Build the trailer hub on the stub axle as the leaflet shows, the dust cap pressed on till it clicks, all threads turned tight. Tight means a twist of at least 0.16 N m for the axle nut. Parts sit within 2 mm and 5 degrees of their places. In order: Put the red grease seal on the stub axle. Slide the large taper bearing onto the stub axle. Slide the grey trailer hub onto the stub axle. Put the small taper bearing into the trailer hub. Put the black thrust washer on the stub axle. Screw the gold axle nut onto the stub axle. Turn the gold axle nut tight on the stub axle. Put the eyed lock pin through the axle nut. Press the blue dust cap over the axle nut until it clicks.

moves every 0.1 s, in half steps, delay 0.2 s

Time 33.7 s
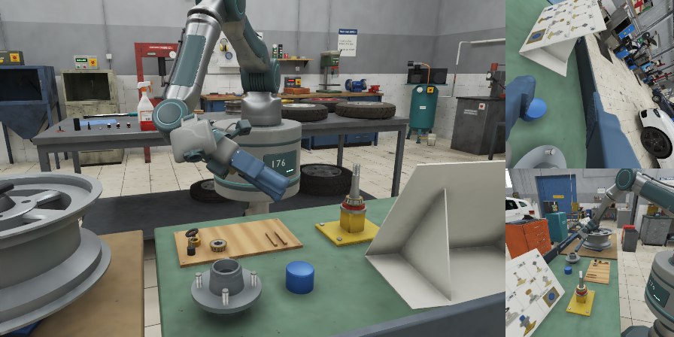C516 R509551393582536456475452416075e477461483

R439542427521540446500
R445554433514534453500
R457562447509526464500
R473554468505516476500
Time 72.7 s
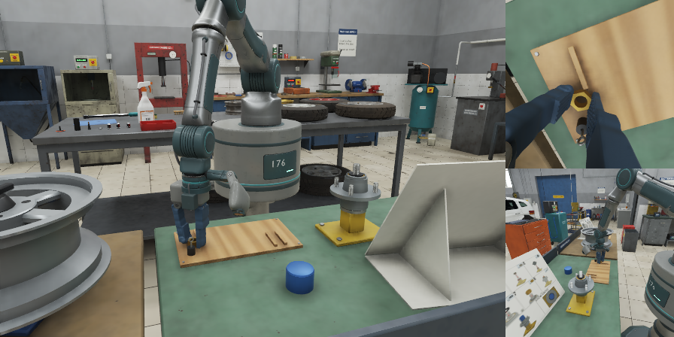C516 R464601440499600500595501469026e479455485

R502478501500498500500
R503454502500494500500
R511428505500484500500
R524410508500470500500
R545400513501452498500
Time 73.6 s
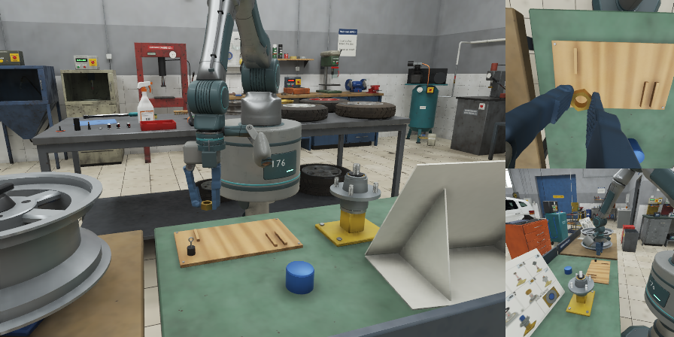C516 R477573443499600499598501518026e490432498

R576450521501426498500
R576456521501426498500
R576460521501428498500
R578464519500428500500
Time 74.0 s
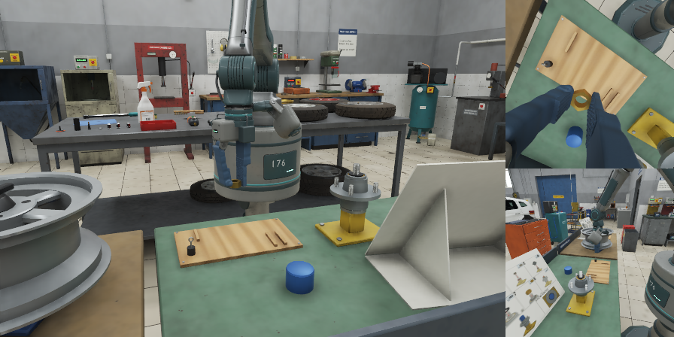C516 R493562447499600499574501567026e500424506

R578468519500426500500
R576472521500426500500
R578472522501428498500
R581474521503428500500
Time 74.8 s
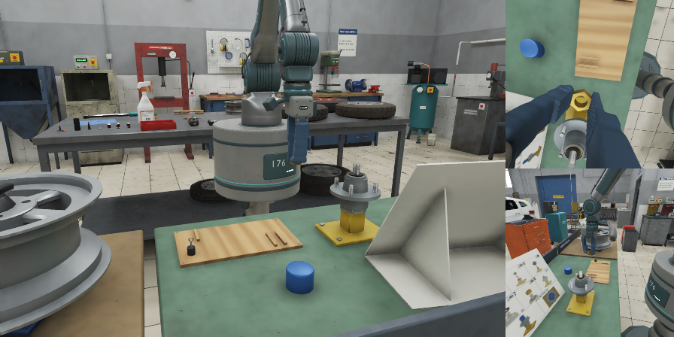C516 R528551454499600499473500596026e517416517

R609484530501432498500
R608490528500444500500
R597498526500456497500
R570506519500472497500
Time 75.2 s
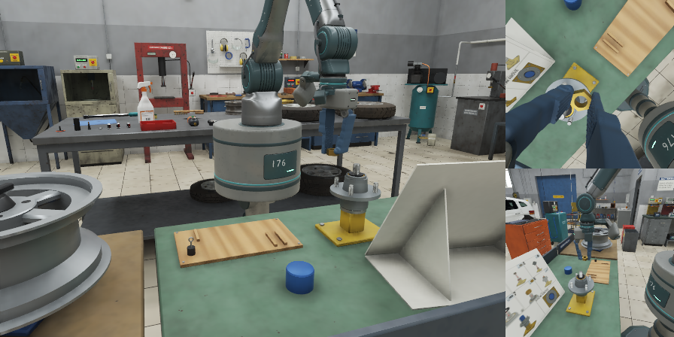C516 R551548460498600500430499572026e527416521

R542512510501486498500
R518508506
hold
R499498502498500499500
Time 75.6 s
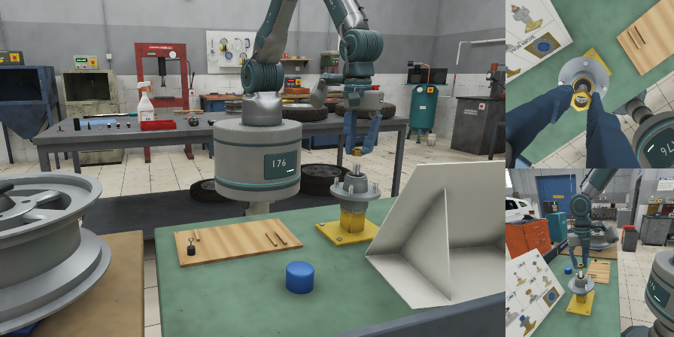C516 R562550462499600500421499561026e532417521

hold
hold
hold
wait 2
R497498500
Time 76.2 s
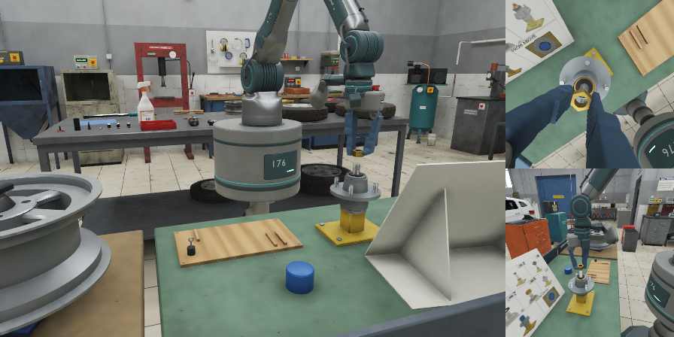C516 R562550462499600500421500561026e532417521

hold
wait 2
R498510503
R498524503
R499528502
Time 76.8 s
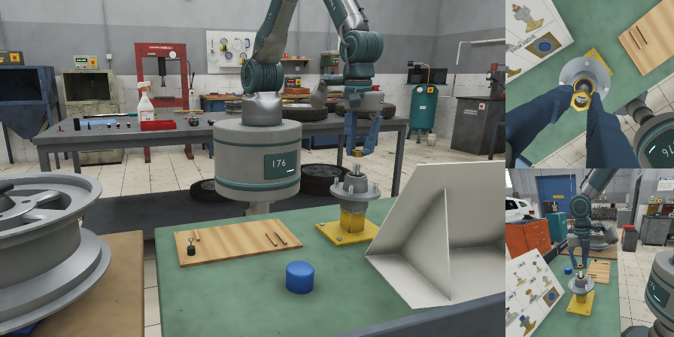C516 R561550462500600500421500561026e532418520

R499522502
R498520503
R498520503
R499518502
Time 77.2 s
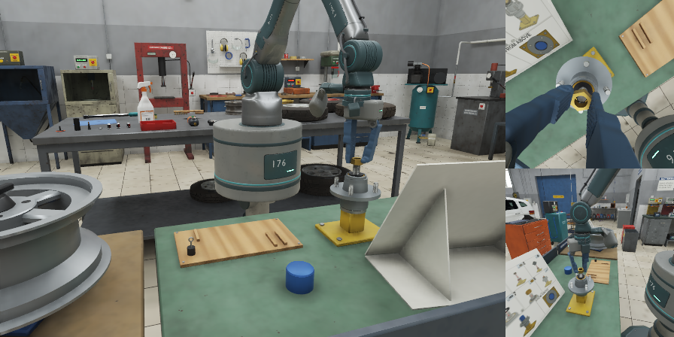C516 R561556462499600500421500561026e534420517

R499514502
hold
hold
R501500506500532500500
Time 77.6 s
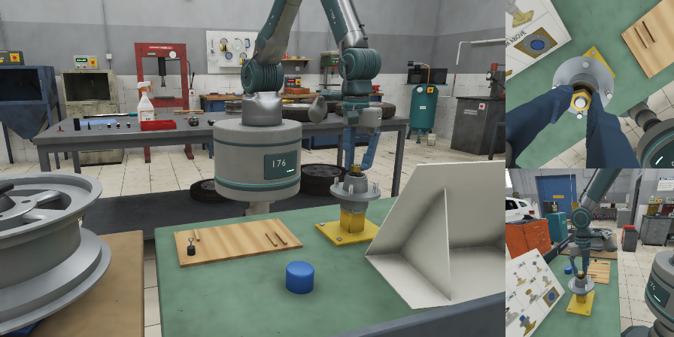C516 R561560462499600500421500561026e535422515

R504500508500566500500
R506500509500592500500
R509500509501606498500
R511500505500614497500
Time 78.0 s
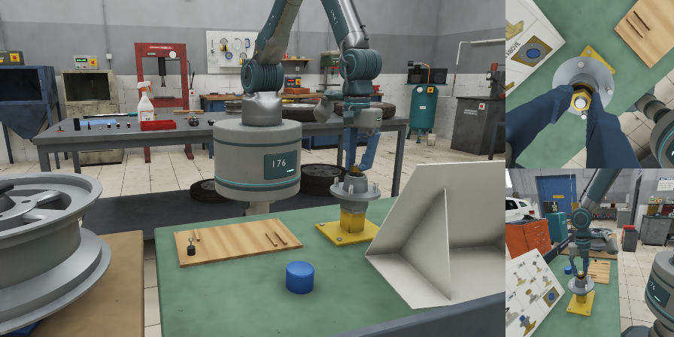C516 R562560463499600500444500583026e536422516

R512500504498616499500
R512500501500616497500
R511500498500616497500
R508500496498616499500
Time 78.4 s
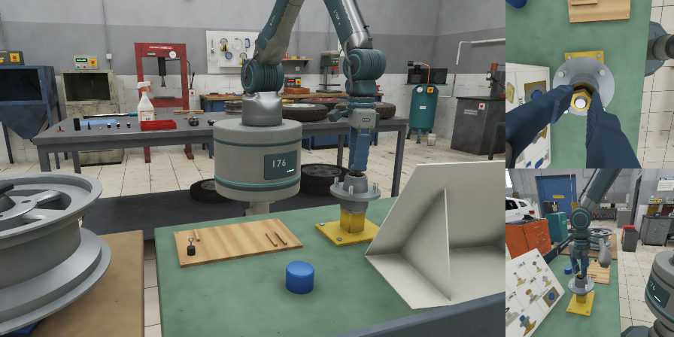C516 R565560463499600500526500597026e537422516

R506500495498616499500
R505500494498616499500
R501500491498616499500
R499500492498616499500
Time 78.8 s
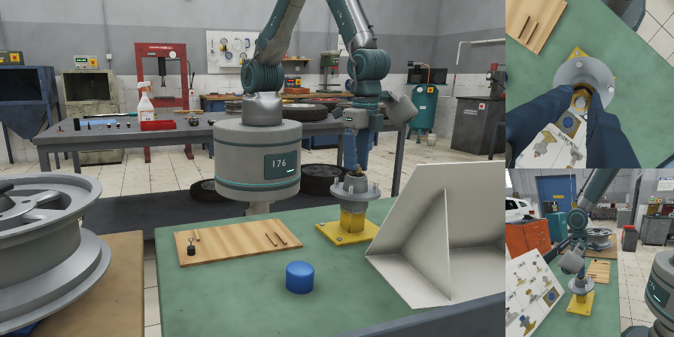C516 R567560461499600500590501543026e538423515

R497500490498616499500
R494500491500618500500
R490500493499618502500
R489500495499616502500
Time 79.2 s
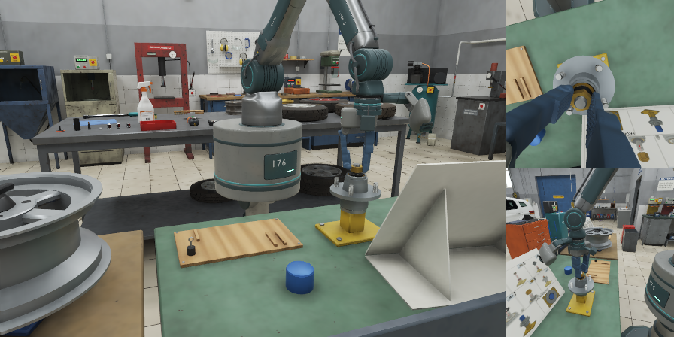C516 R567560459500600500591500459026e538424513

R488500496500616500500
R486498499500616500500
R486498502502616501500
R486498505502616501500
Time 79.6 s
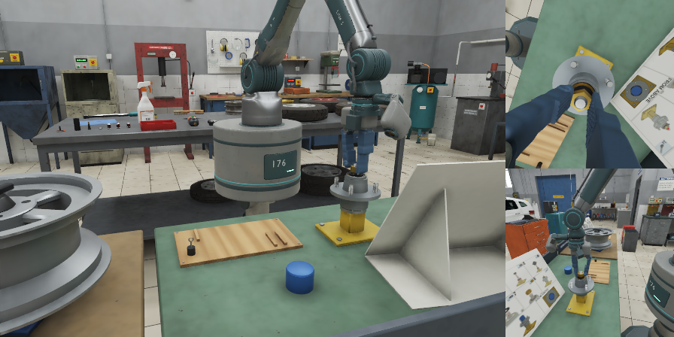C516 R565560457500600500527499404026e536424513

R487498508502612501500
R489498509502598501500
R491498509502578501500
R495498506502544501500
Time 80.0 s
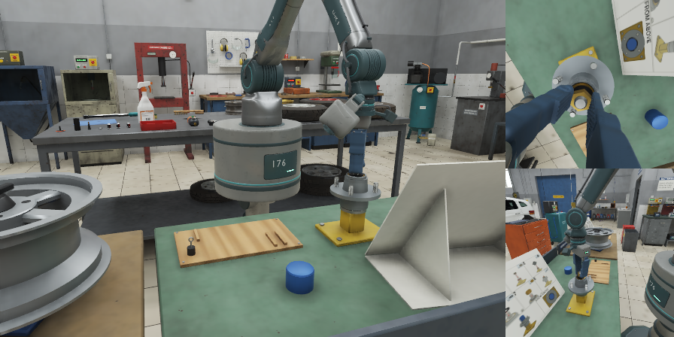C516 R562560457500600499445499416026e535423513

hold
hold
hold
R499498504500500500512
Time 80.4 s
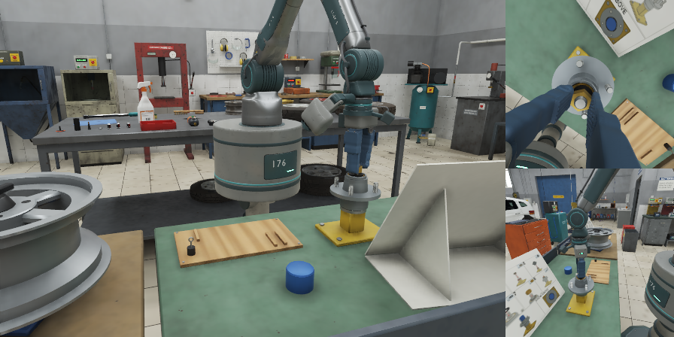C516 R561560458500600499425499434026e535423513

hold
hold
R500498503
R501498498500482500500
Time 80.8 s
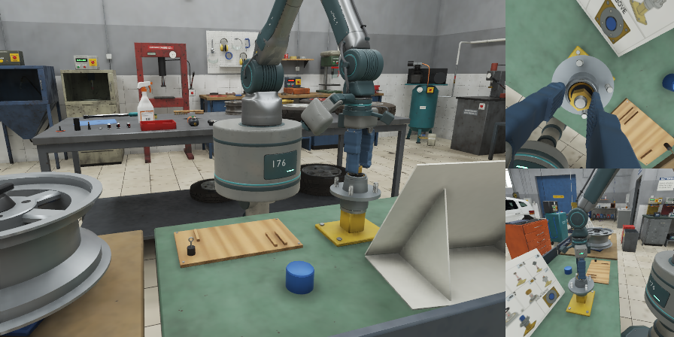C516 R561560458500600499424499435038e535423513

R500498493500454500500
R505498489500424500500
R511498491500402500500
R515498496500392500500
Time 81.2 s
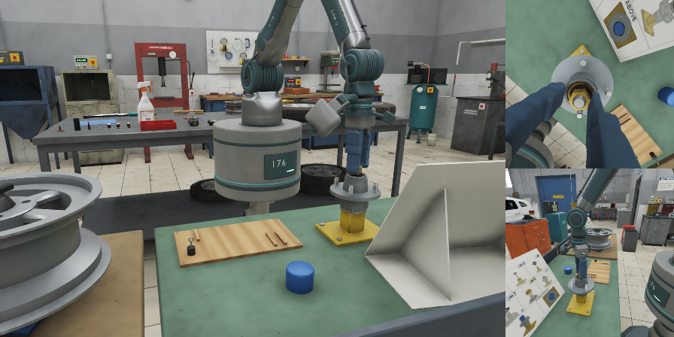C516 R561560456500600499449499414038e535424512

R517496500500388500500
R516496505500386500500
R514498508498388499500
R513498512498388499500
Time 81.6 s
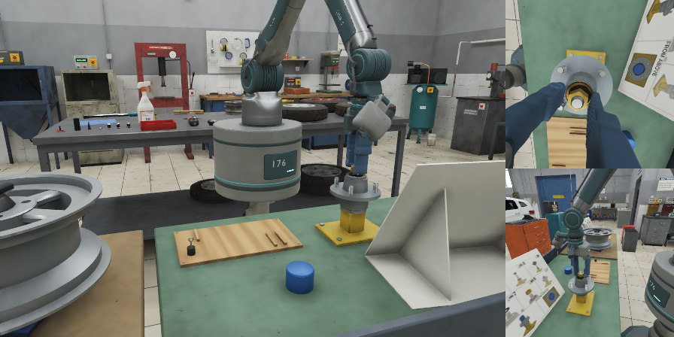C516 R565560456499600500530500405038e537425512

R511498515500388500500
R510498517500388500500
R505498516501388498500
R502496518501388498500
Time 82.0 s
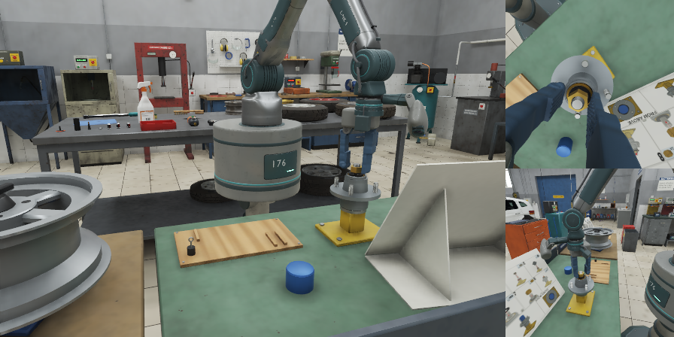C516 R568561459499600499591501459038e539424513

R498496520500388500500
R495498521500388500500
R491498516500388500500
R488498513502388501500
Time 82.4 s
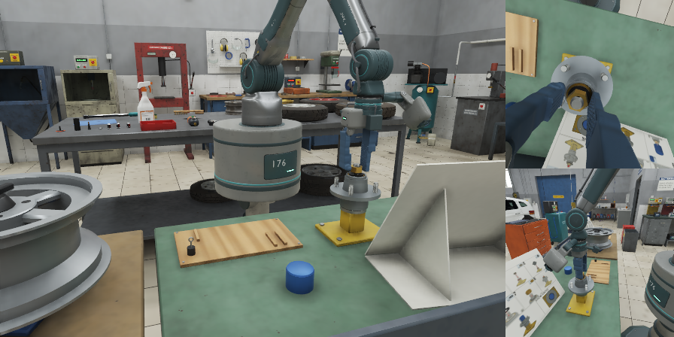C516 R568560462500600499591501542038e538423515

R486498512502388501500
R483498510500388500500
R481498506500388500500
R482496502502388501500
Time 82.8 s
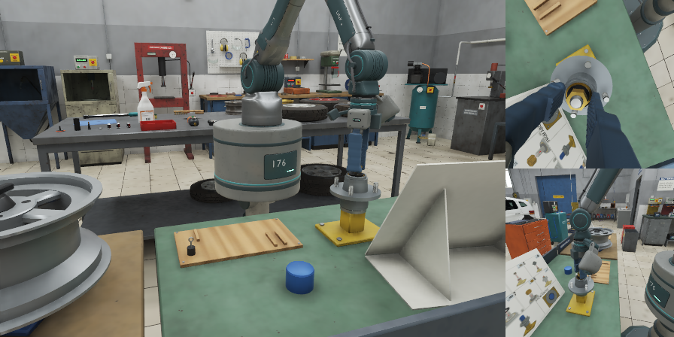C516 R565561465500600499528501596038e537421517

R481498499502386501500
R482498494500386500500
R484498491499388502500
R490498490499398502500
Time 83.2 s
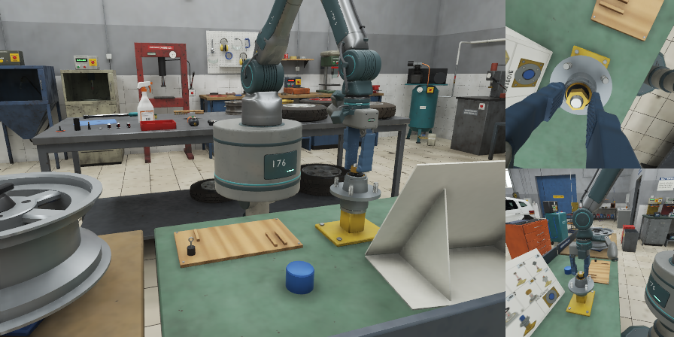C516 R561560464500600500446500584038e535421516

R498498489500412500500
R503498490500440500500
R502498497499472502500
hold
